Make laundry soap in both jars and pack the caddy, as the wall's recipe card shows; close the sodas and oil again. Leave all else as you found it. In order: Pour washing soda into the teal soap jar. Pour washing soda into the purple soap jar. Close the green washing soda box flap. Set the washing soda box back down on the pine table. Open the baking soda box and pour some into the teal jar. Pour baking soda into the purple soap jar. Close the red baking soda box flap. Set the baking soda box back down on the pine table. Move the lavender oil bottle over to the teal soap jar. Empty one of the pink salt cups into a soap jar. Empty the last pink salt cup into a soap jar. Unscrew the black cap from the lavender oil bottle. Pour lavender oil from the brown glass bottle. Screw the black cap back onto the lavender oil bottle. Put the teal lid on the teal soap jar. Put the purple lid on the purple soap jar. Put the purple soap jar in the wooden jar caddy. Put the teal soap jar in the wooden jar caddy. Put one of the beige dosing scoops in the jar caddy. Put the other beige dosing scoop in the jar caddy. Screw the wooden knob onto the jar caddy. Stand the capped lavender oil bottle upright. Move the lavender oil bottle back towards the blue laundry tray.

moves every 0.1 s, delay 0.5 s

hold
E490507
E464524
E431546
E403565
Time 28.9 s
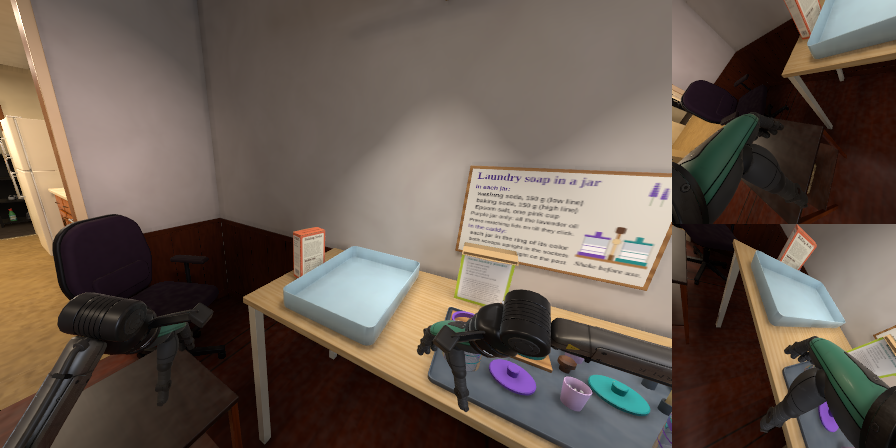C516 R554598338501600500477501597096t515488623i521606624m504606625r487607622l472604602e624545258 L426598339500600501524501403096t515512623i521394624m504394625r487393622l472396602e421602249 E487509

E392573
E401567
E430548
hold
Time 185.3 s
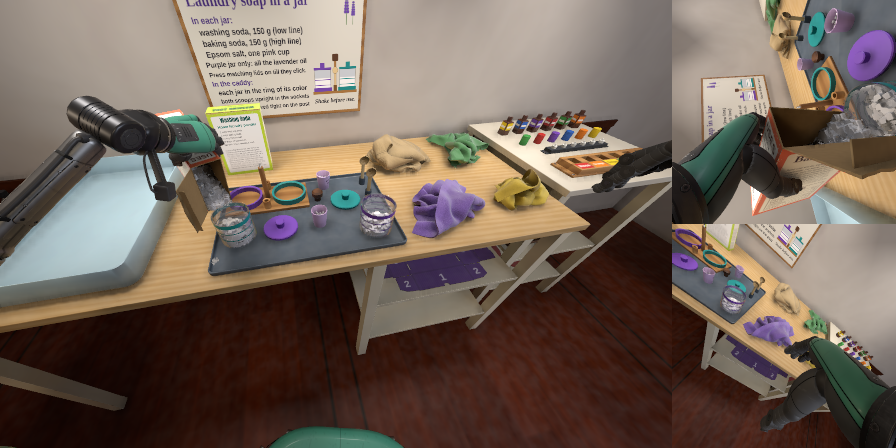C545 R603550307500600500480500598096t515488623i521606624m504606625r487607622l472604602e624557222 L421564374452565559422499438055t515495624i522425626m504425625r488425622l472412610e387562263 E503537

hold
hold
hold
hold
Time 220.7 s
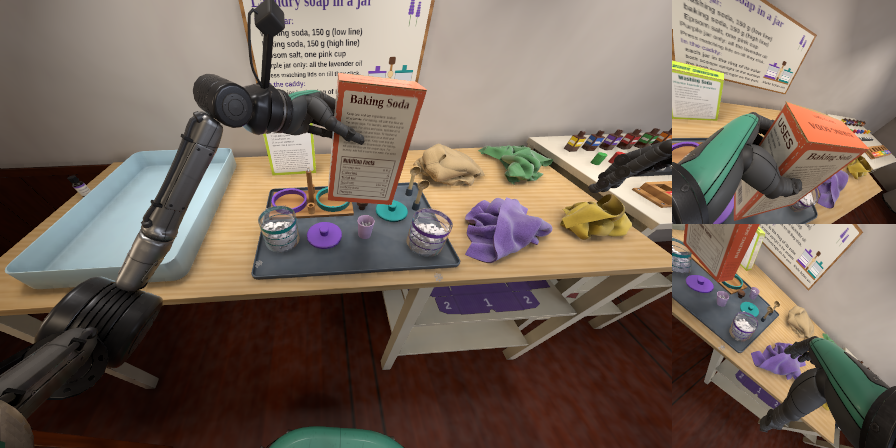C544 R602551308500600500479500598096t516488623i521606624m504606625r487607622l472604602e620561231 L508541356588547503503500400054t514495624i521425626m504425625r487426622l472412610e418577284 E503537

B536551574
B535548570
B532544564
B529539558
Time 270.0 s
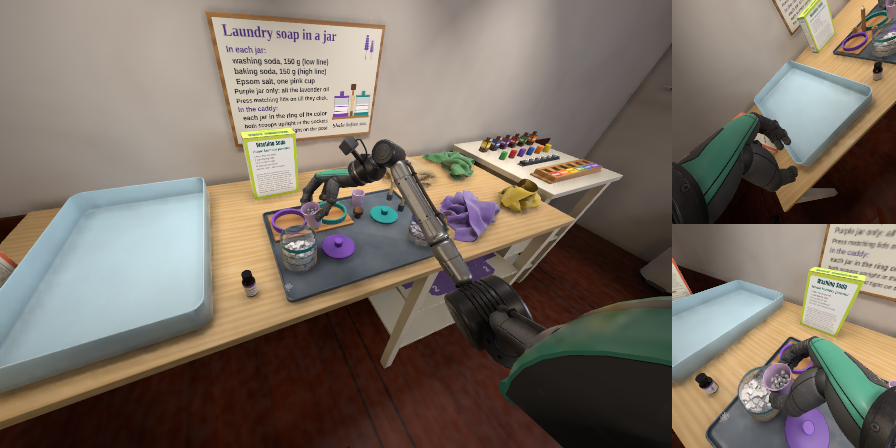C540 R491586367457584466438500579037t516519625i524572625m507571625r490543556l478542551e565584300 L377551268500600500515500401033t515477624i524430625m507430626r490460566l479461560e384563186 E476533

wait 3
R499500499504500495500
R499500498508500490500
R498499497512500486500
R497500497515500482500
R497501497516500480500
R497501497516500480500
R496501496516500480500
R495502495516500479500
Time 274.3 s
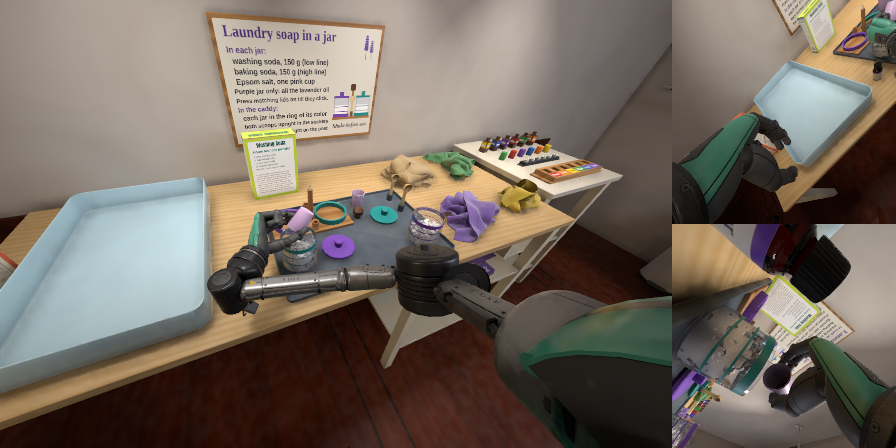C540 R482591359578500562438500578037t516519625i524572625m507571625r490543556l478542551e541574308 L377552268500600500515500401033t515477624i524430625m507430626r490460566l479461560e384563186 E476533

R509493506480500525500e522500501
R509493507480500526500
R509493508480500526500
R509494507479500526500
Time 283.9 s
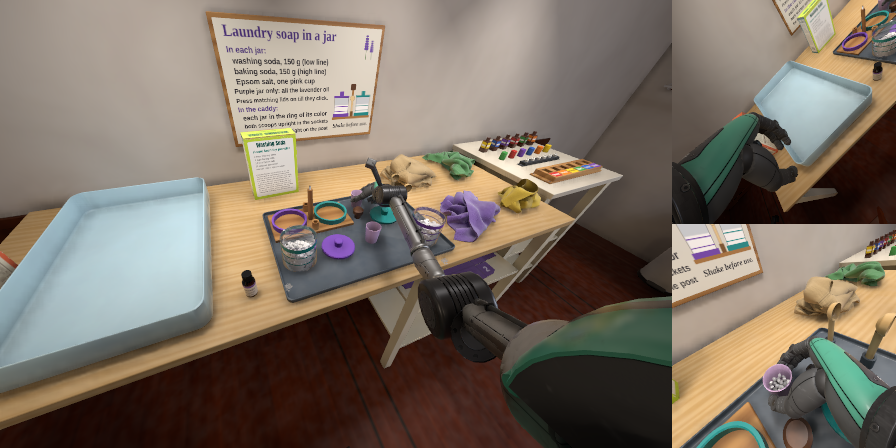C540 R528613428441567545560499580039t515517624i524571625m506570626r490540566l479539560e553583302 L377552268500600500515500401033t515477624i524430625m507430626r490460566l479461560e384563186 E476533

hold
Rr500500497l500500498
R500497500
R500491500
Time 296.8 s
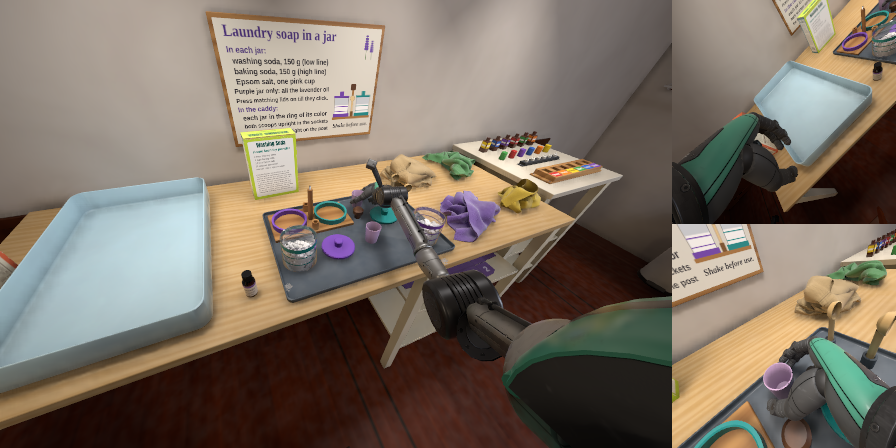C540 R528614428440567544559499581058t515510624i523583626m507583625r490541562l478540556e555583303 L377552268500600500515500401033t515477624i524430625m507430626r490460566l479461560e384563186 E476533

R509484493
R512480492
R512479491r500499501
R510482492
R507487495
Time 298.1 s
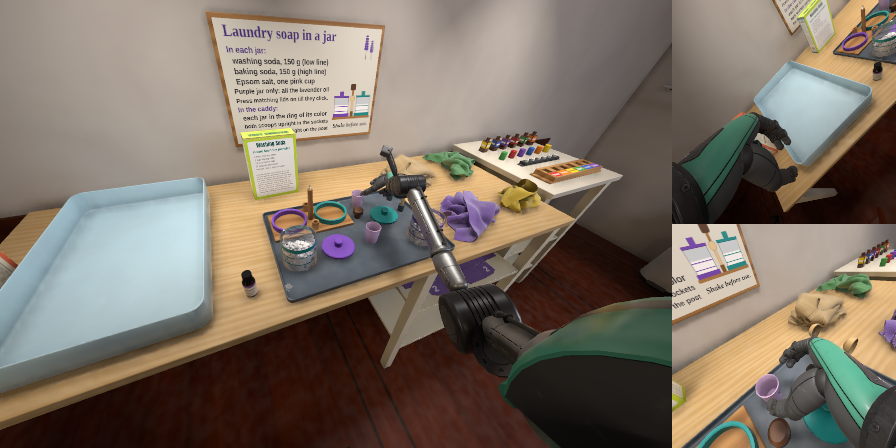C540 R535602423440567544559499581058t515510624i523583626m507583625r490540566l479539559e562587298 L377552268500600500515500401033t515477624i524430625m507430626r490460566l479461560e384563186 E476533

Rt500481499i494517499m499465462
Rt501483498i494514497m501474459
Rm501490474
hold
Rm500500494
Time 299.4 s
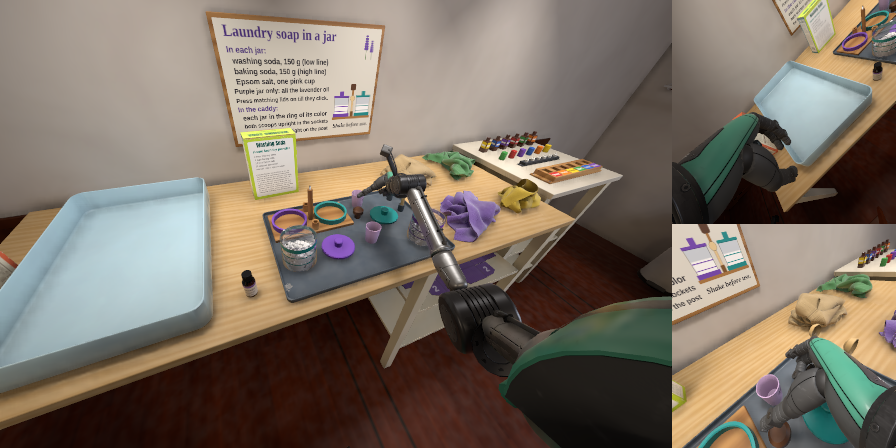C540 R535601423440567544559499581064t515491624i515597626m506544575r490540566l479539559e562586299 L377552268500600500515500401033t515477624i524430625m507430626r490460566l479461560e384563186 E476533

R500477500t500504500i500495500
R500487500t500503500i500497500
Ri500496500m500500499r500500499
Rt499500500i500499500r500501500
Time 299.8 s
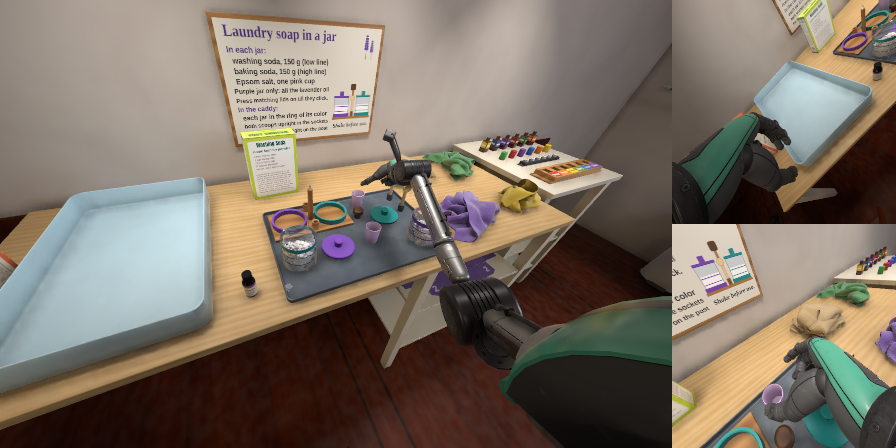C540 R535588423440567544559499581042t515508624i515586626m506544575r490540566l479539559e562583302 L377552268500600500515500401033t515477624i524430625m507430626r490460566l479461560e384563186 E476533

Rt500502500i500498500
Rt500501500i500501500m500500501
hold
R501497501501500499500
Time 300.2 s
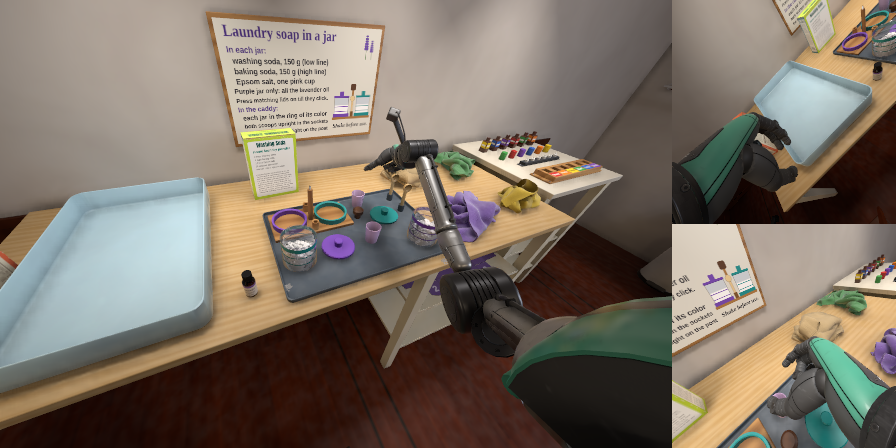C540 R535579423440567544559499581032t515514624i515579625m506544575r490540566l479539559e562581304 L377552268500600500515500401033t515477624i524430625m507430626r490460566l479461560e384563186 E476533

R502494503504500497500
R503489505508500494500
R503485506510500492500r500499500e506499499
R503480506513500491500e507499499
R502476507516500489500e507500498
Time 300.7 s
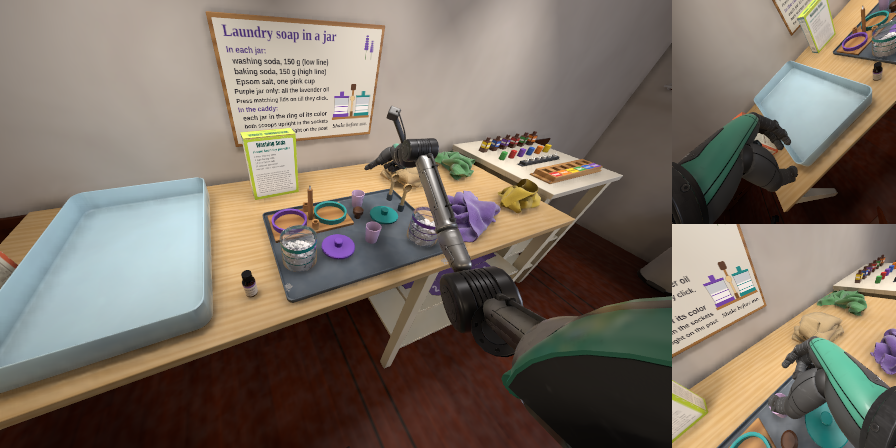C540 R535579423440567544559499581030t515516624i515578625m506543575r490541566l479539559e562581304 L377552268500600500515500401033t515477624i524430625m507430626r490460566l479461560e384563186 E476533

R499471506519499486500e507500498
R495465504522497484500e507500498
R490461501525495482500e508500498
R484459496527494480500e509500497
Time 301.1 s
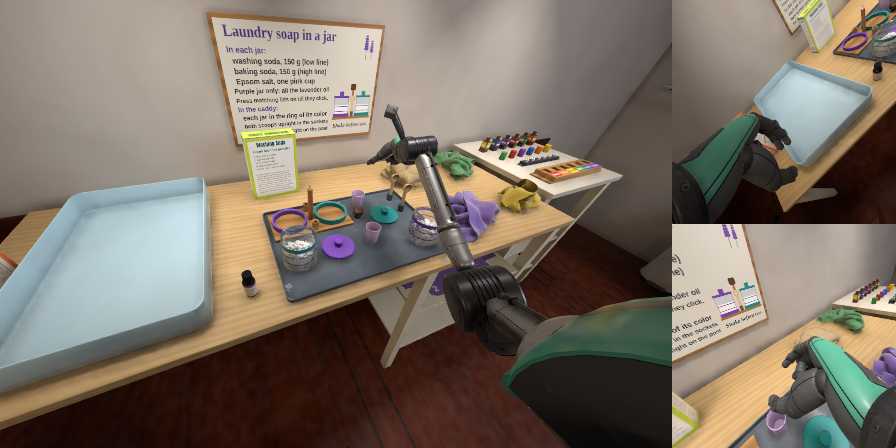C540 R537572426448566554558480579030t515516624i515578625m506543575r490540566l479539559e564580303 L377552268500600500515500401033t515477624i524430625m507430626r490460566l479461560e384563186 E476533

R476458490529492478500e510499497
R467459483530489476500e511499497
R457463474531486473500e511499497
R449470465532483471500e511499497
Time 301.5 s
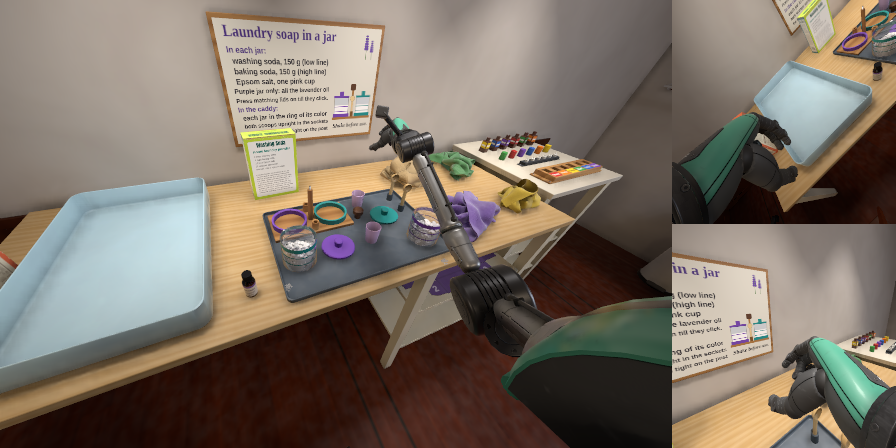C540 R535557428460557572545443569030t515516624i515578625m506543575r490540566l479539559e567580303 L377552268500600500515500401033t515477624i524430625m507430626r490460566l479461560e384563186 E476533

R442481456532480470500
R434495445531476469500
R424508432528470470500e509497499
R414521416523462474500e501497502
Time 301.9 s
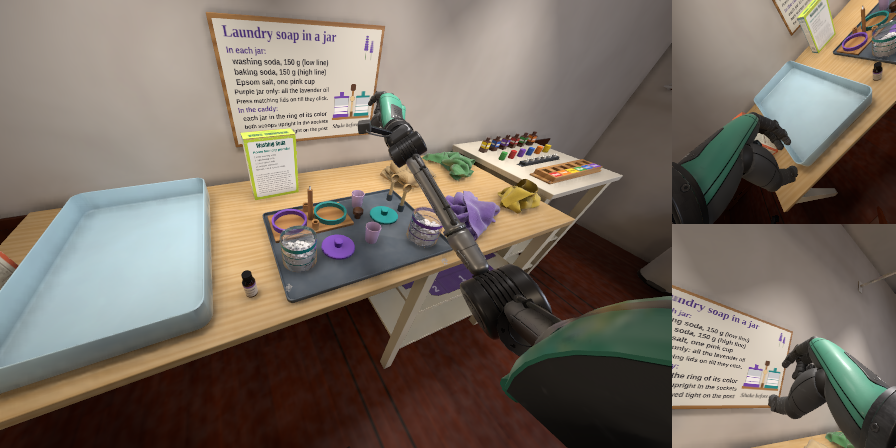C540 R521539422465535587508409540030t515516624i515578625m506543575r490540566l479539559e572579302 L377552268500600500515500401033t515477624i524430625m507430626r490460566l479461560e384563186 E476533

R409535399516455475500e495497505
R410538382516452472500e486493511
R414531374525454471500e473488519
R425519374536457474500e462480525
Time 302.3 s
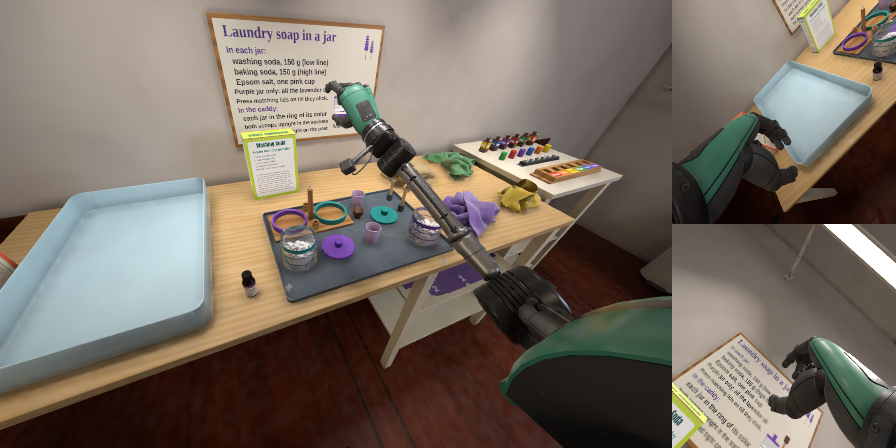C540 R491535398445515582459409490030t515516624i515578625m506543575r490540566l479539559e577579300 L377552268500600500515500401033t515477624i524430625m507430626r490460566l479461560e384563186 E476533

R442520380543460476500e458474526
R461529391546462477500e458468524
R479538407548464477500
R495544426550466477500
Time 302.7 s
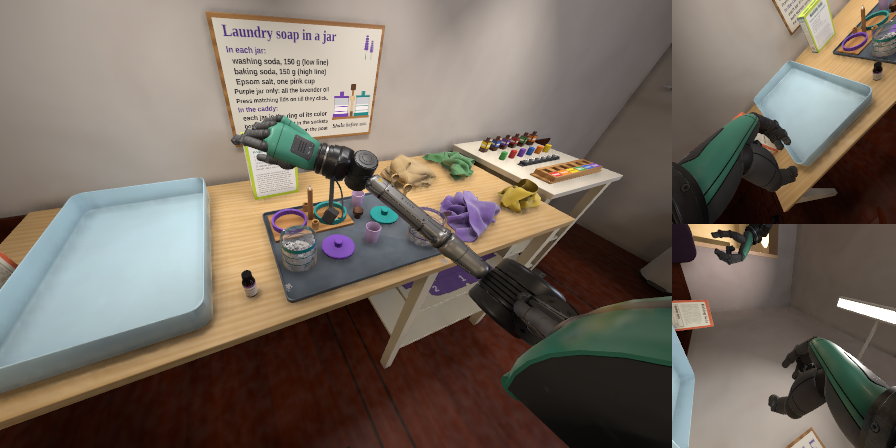C540 R451551348412528539452441435030t515516624i515578625m506543575r490540566l479539559e571576305 L377552268500600500515500401033t515477624i524430625m507430626r490460566l479461560e384563186 E476533

R508547448551469476500e462458512
R517546470550472477500e466454509
R523540491550475478500e468454504
R526532508550479478500e472456501
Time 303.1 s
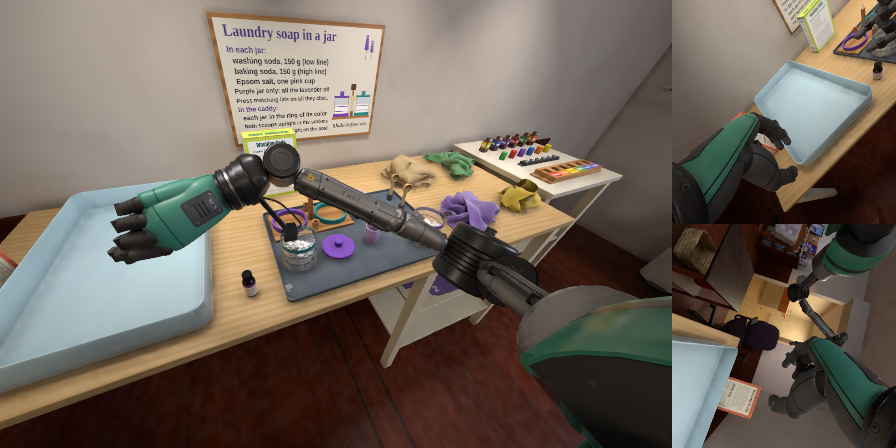C540 R433564301411544512492512401030t515516624i515578625m506543575r490540566l479539559e554563315 L377552268500600500515500401033t515477624i524430625m507430626r490460566l479461560e384563186 E476533

R526520521549482480500e474455497
R525510530547484481500e477457494
R524499535545486482500e481459492
R522490536543489484500e483462490
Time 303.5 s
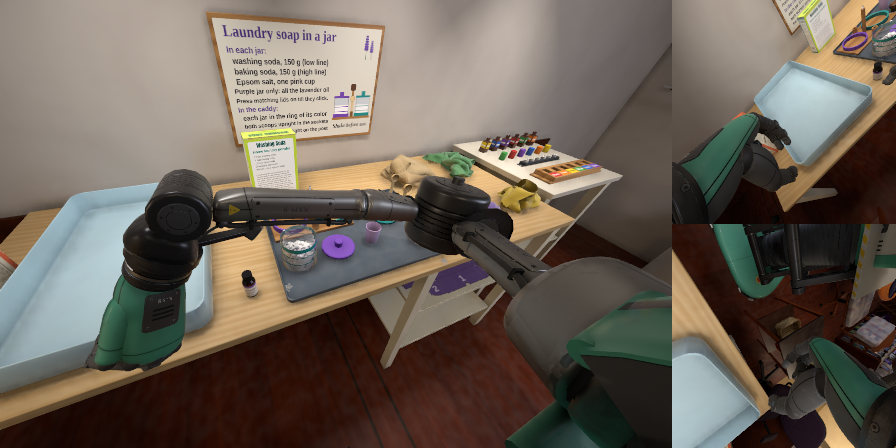C540 R440585287424562518543570443030t515516624i515578625m506543575r490540566l479539559e540545319 L377552268500600500515500401033t515477624i524430625m507430626r490460566l479461560e384563186 E476533

R519482534540491486500e483465487
R517479531536493487500e486468487
R516481525531494488500
R514490518525495488500
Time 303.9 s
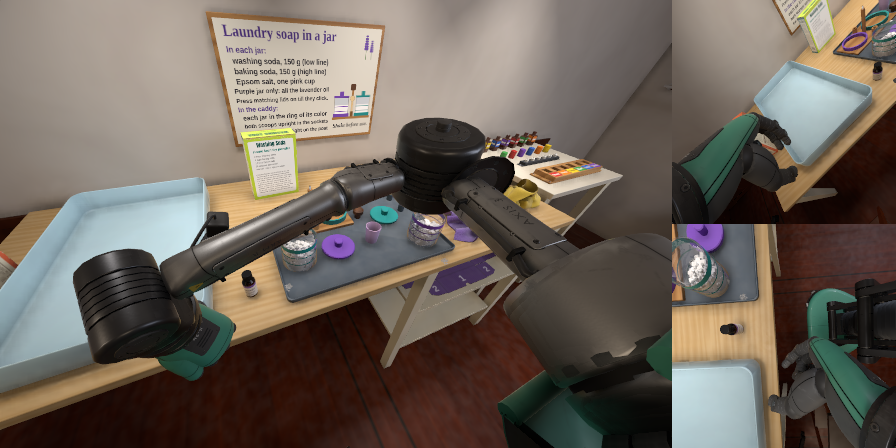C540 R451590300434560545571570512030t515516624i515578625m506543575r490540566l479539559e530526317 L377552268500600500515500401033t515477624i524430625m507430626r490460566l479461560e384563186 E476533

R512499512518496487500
R511504508513497487500
R510505506510498489500e488495492
R508504504507499491500
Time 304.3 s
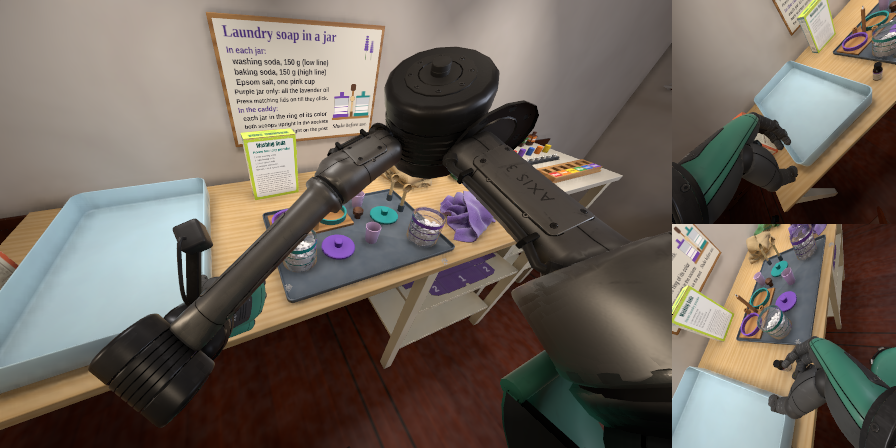C540 R459581315437541566578536552030t515516624i515578625m506543575r490540566l479539559e525513312 L377552268500600500515500401033t515477624i524430625m507430626r490460566l479461560e384563186 E476533

R505503503505499494500
R503502502503500496500
R502500501502500498500
hold
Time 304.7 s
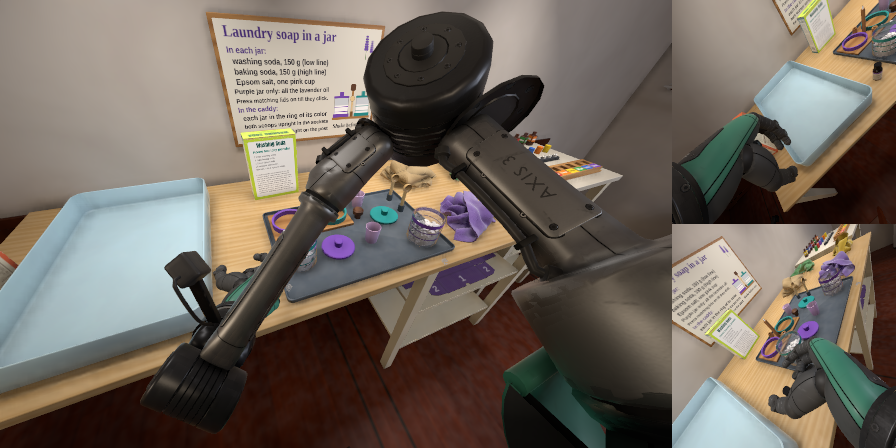C540 R464581319440537571579509561030t515516624i515578625m506543575r490540566l479539559e519510308 L377552268500600500515500401033t515477624i524430625m507430626r490460566l479461560e384563186 E476533

hold
R500499500499500500500
R503496504498497496500
R508491509496494492500
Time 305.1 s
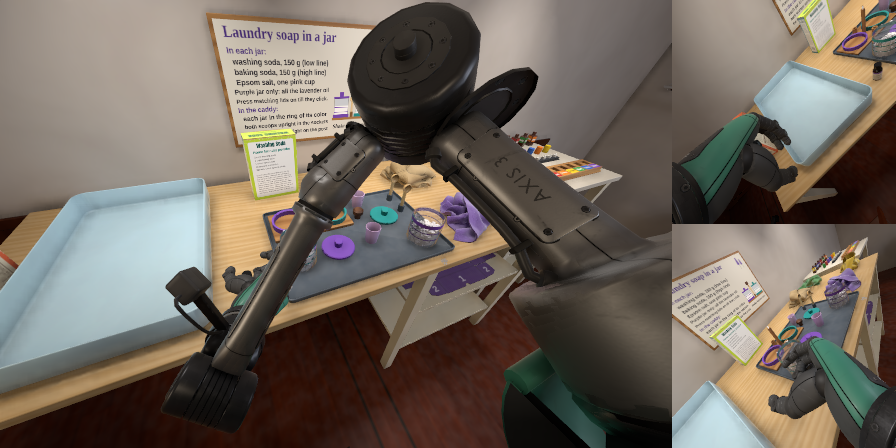C540 R466582320442537573578500562030t515516624i515578625m506543575r490540566l479539559e517510307 L377552268500600500515500401033t515477624i524430625m507430626r490460566l479461560e384563186 E476533

R514483516493489485500
R519477521490484478500e565467504
R523473525489481475500e580469499
R523472527488480473500e582473489
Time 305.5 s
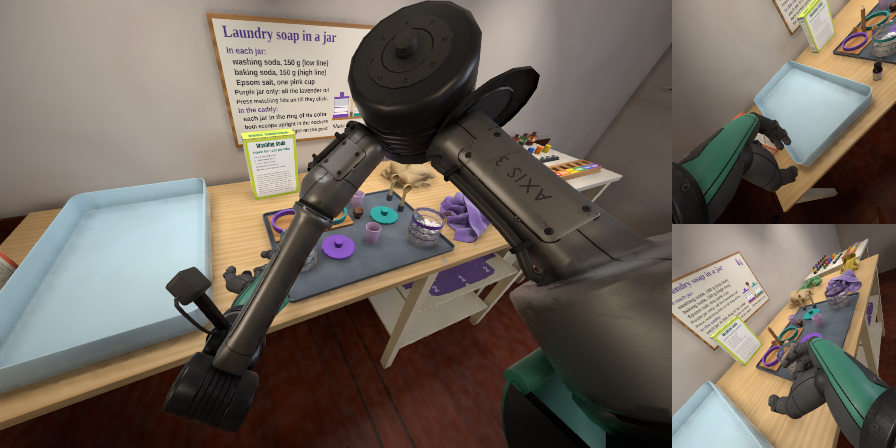C540 R466582321442540571577499564030t515516624i515578625m506543575r490540566l479539559e519508307 L377552268500600500515500401033t515477624i524430625m507430626r490460566l479461560e384563186 E476533

R522470527488480472500e579489488
R520471526488479472500e572510494
R520471527488479472500e557520498
R521473528489479472500e538521500
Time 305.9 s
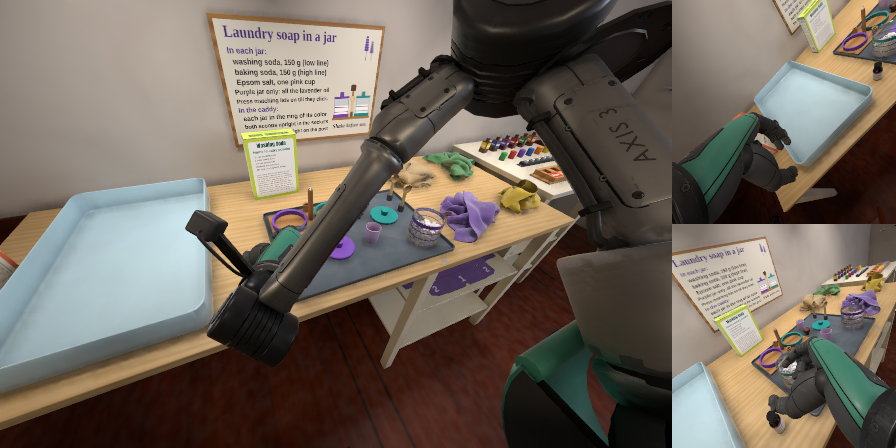C540 R474574329444565552560488579030t515516624i515578625m506543575r490540566l479539559e545495308 L377552268500600500515500401033t515477624i524430625m507430626r490460566l479461560e384563186 E476533

R520475526489480474500e520510498
R518478523490482476500
R512482517493486482500
R507488510495490488500
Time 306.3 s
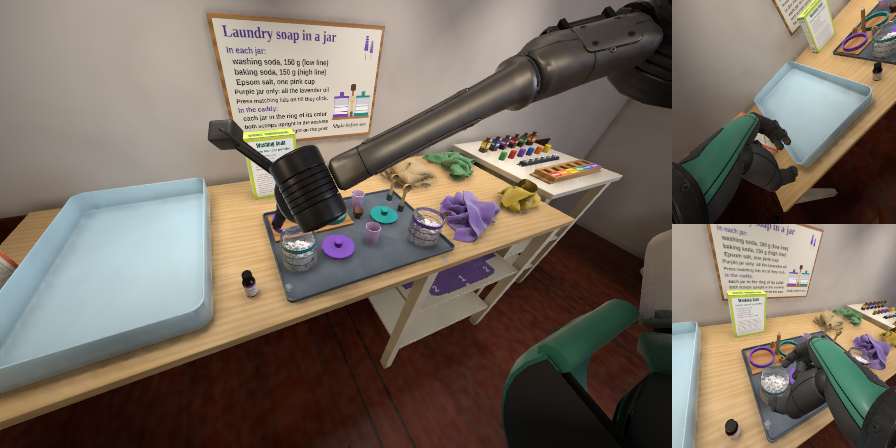C540 R484562339465591522527487595030t515516624i515578625m506543575r490540566l479539559e575496304 L377552268500600500515500401033t515477624i524430625m507430626r490460566l479461560e384563186 E476533

R504495505498495493500
hold
R501500500
hold
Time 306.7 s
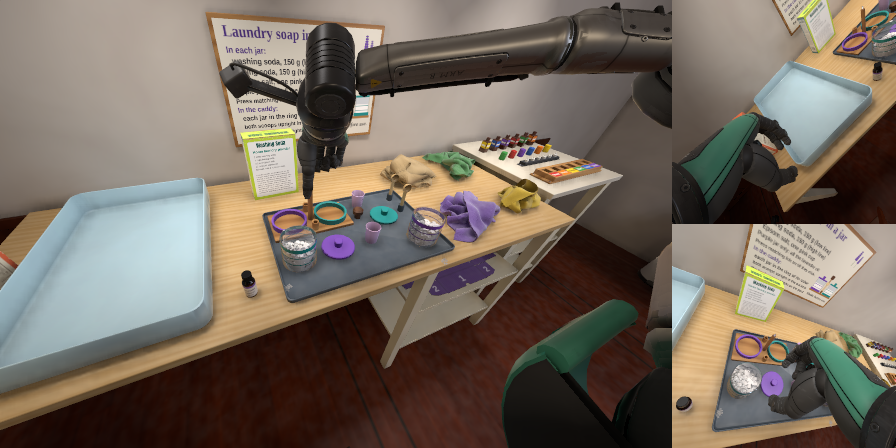C540 R493553348494600502499498600030t515516624i515578625m506543575r490540566l479539559e579497303 L377552268500600500515500401033t515477624i524430625m507430626r490460566l479461560e384563186 E476533

hold
R497500499499501502500
R491501496497502507500
R482502491494503514500e501502501
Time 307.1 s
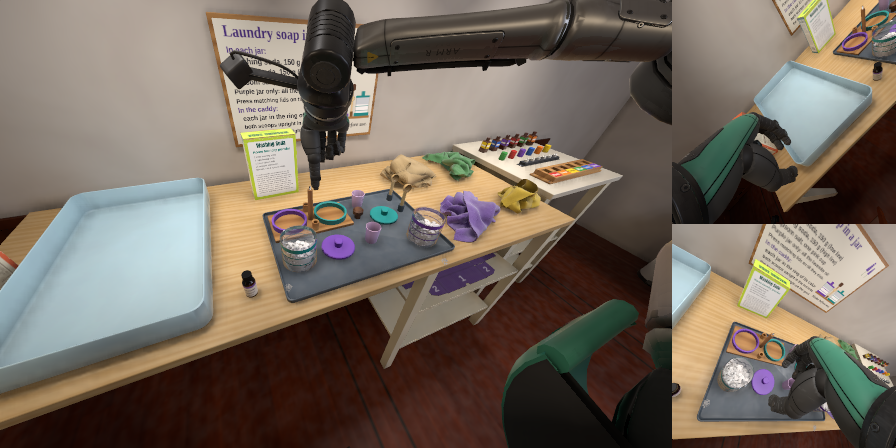C540 R494552349500600500494500600030t515516624i515578625m506543575r490540566l479539559e578497303 L377552268500600500515500401033t515477624i524430625m507430626r490460566l479461560e384563186 E476533

R472502486490505521500e502503501
R464498481486508528500e502505502
R458493476481511533500e503507503
R454485473475514538500e503507503
R452477472469516541500e503508503
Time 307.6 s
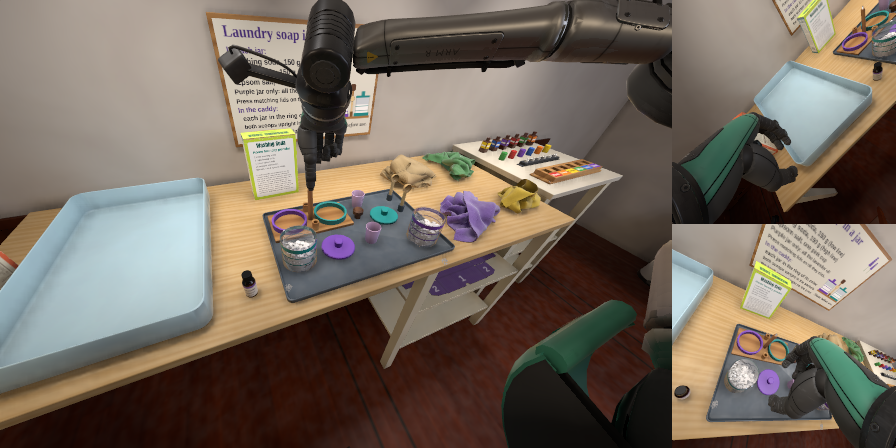C540 R489552347490599495497504600030t515516624i515578625m506543575r490540566l479539559e578498304 L377552268500600500515500401033t515477624i524430625m507430626r490460566l479461560e384563186 E476533

R454466474463518543500e504509503
R459457478457520544500e505511504
R467448484452520543500e505511504
R476444492449519542500e505510503
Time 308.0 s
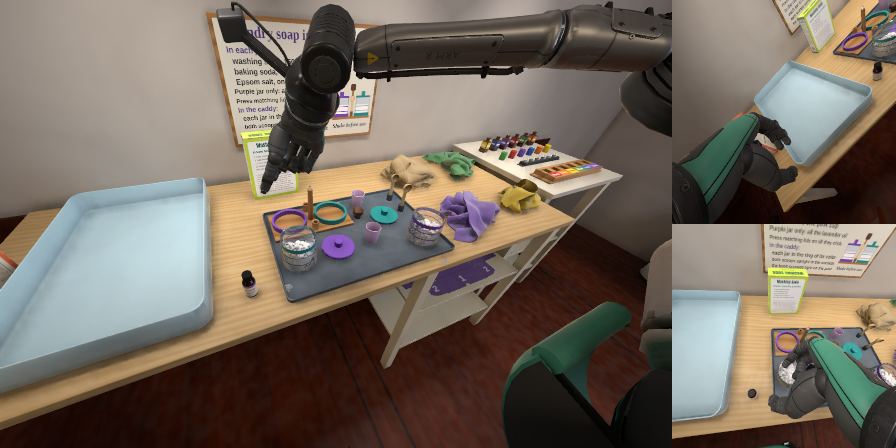C540 R470549337444579476505532595030t515516624i515578625m506543575r490540566l479539559e579500305 L377552268500600500515500401033t515477624i524430625m507430626r490460566l479461560e384563186 E476533

R485444501447518540500
R494447509447515538500
R502451515449512536500
R508459519452510533500
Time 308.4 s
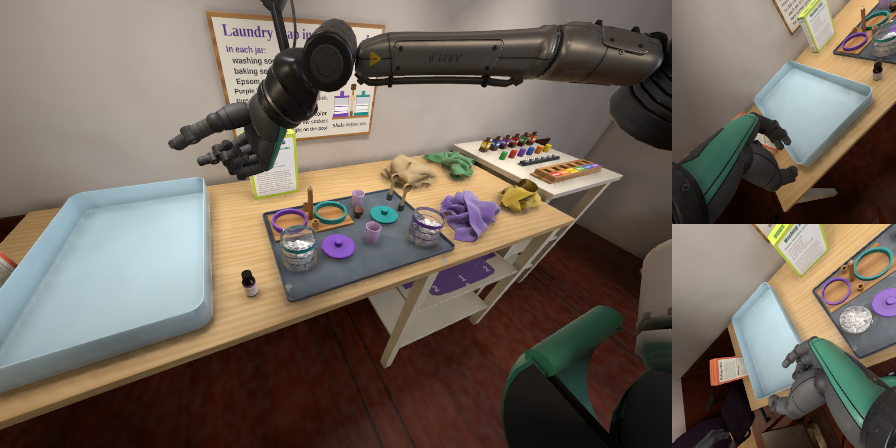C540 R450529327405510472491581559030t515516624i515578625m506543575r490540566l479539559e580503306 L377552268500600500515500401033t515477624i524430625m507430626r490460566l479461560e384563186 E476533

R512467520457507529500e504511503
R513475520464505525500e505509502
R513482518471504521500e503508502
R510488514478503517500e502504501
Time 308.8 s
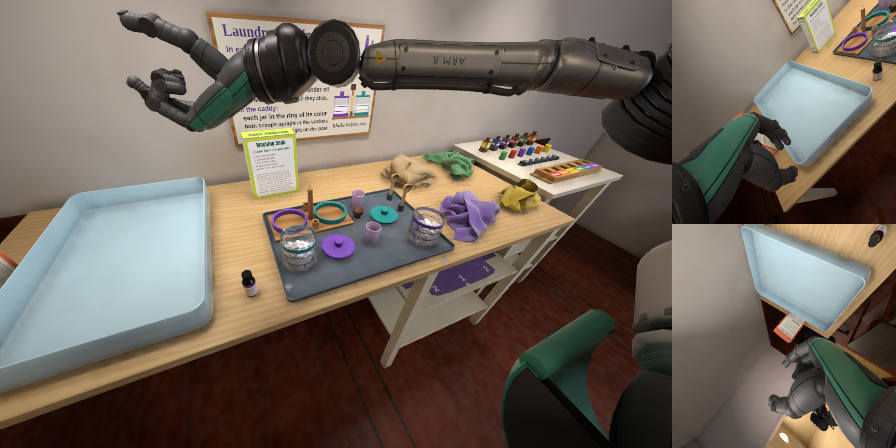C540 R447503332415449513448585497030t515516624i515578625m506543575r490540566l479539559e582507307 L377552268500600500515500401033t515477624i524430625m507430626r490460566l479461560e384563186 E476533

R507493509486502511500
R503497504494501505500
R501499501
R500499500500500500500
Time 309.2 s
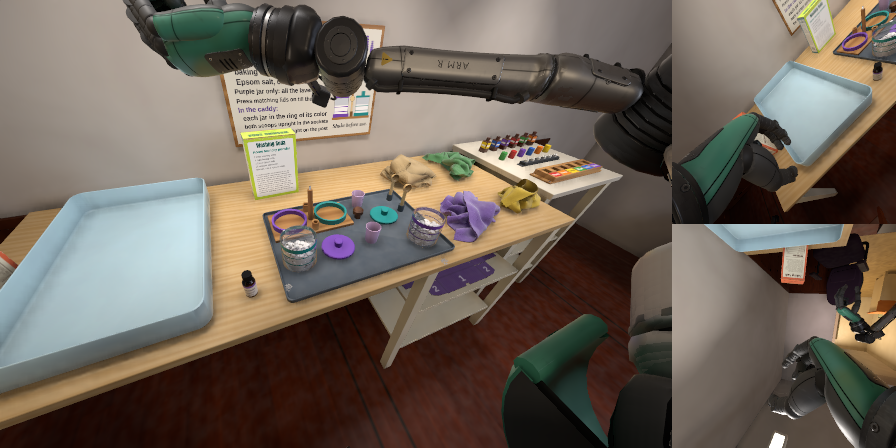C540 R453492342440439552420548464030t515516624i515578625m506543575r490540566l479539559e583510308 L377552268500600500515500401033t515477624i524430625m507430626r490460566l479461560e384563186 E476533

hold
hold
R501499500499500501500
R502498501497500502500
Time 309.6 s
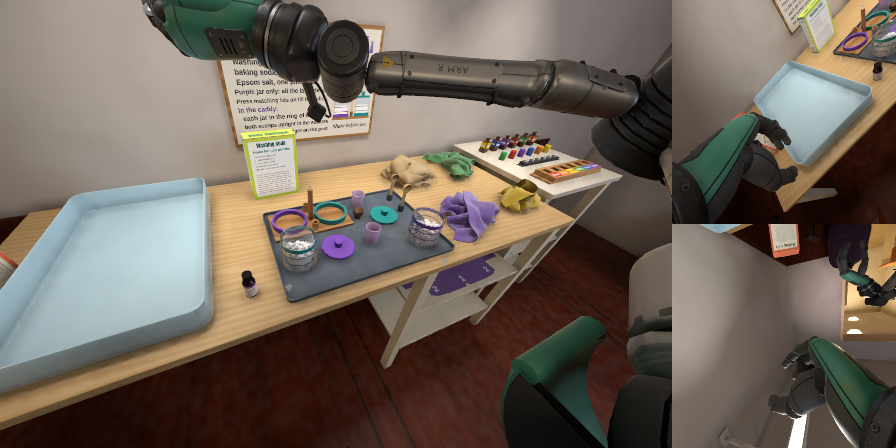C540 R455490345448441561415535460030t515516624i515578625m506543575r490540566l479539559e583511308 L377552268500600500515500401033t515477624i524430625m507430626r490460566l479461560e384563186 E476533

R503496503492500505500
R505494506485499509500
R507493509478499513500e500511504
R510493513473500516500e499511504
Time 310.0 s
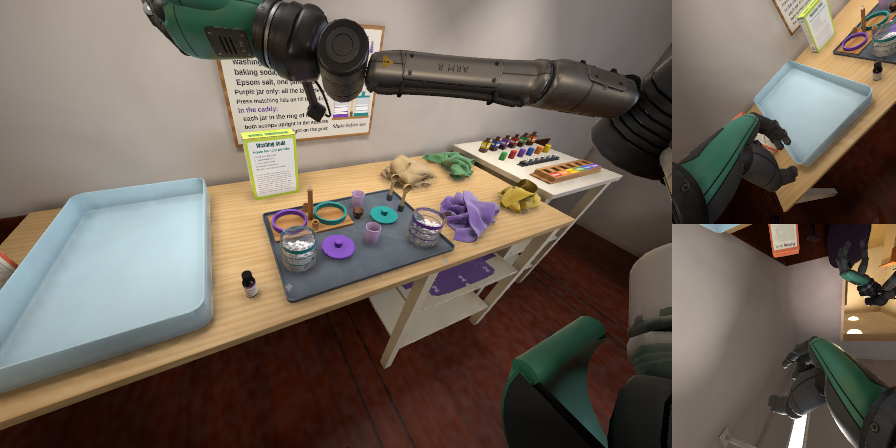C540 R455490345448441561415534460030t515516624i515578625m506543575r490540566l479539559e583511308 L377552268500600500515500401033t515477624i524430625m507430626r490460566l479461560e384563186 E476533

R513495517467500519500e502514504
R516498520462500522500e501515504
R518502521458500524500e502517504
R520509522455501525500e503517503
